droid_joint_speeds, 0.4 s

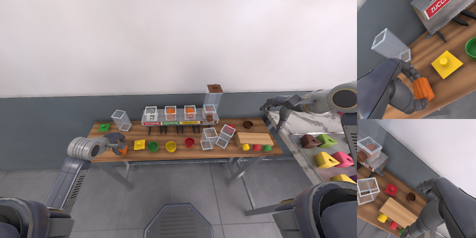R joints 86 70 -57 112 71 -92 13, 420 -388 1045, 0 0 -100, 100 0 0, 96, tips 15 -12 123, 21 106 124, 4 106 125, -13 107 122, -28 104 102. L joints 94 34 -94 116 27 -74 14, 429 279 841, 0 0 -100, -100 1 0, 43, tips 15 -16 125, 24 -74 126, 6 -74 125, -10 -40 65, -22 -39 59. Torso joints 561. Base. Camera 110 -4 1419, 65 -3 -76, -4 -100 0

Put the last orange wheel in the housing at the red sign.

[0.00, 0.00, 0.00, 0.00, 0.00, 0.00, 0.00, 0.00, 0.000, 0.000, 0.000, 0.000, 0.000, 0.000, 0.000, 0.000, 0.000, 0.000, 0.000, 0.000, 0.000, 0.000, 0.000, -0.40, 0.12, 0.39, 0.11, 0.09, -0.26, 0.17, 0.73, 0.005, -0.035, -0.006, -0.003, 0.018, -0.004, -0.003, 0.018, -0.006, 0.000, 0.000, -0.013, 0.003, -0.003, -0.008, 0.000, 0.000, 0.000, 0.000]
